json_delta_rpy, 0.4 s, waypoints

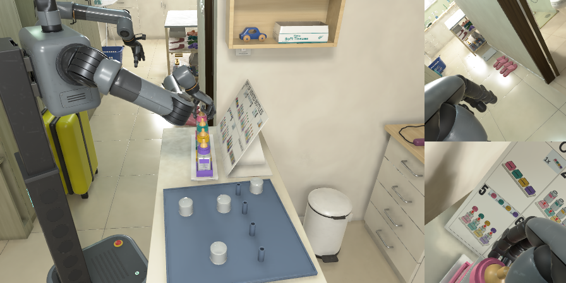R 584 -72 973, -12 7 -99, 88 -46 -13, 42, tips 14 16 123, 26 76 125, 6 75 124, -13 42 57. L 518 424 1118, 0 0 -100, -64 -77 0, 96, tips 17 13 122, 29 -106 123, 6 -107 125, -18 -107 121. Camera -177 -1183 1627, 51 69 -51, 81 -59 0

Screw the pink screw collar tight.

{"right": {"position": {"x": -0.7, "y": 0.1, "z": -2.4}, "rotation": {"roll": -0.2, "pitch": 0.5, "yaw": -15.5}, "grip": 0.28, "thumb": {"thumb_x": 6.2, "thumb_y": 23.0, "thumb_z": -4.0}, "index": {"index_x": -0.9, "index_y": -12.3, "index_z": -2.2}, "middle": {"middle_x": 0.0, "middle_y": -12.0, "middle_z": -3.0}, "ring": {"ring_x": 0.1, "ring_y": 0.5, "ring_z": -0.5}}, "left": {"position": {"x": 0.1, "y": 0.2, "z": -0.2}}}
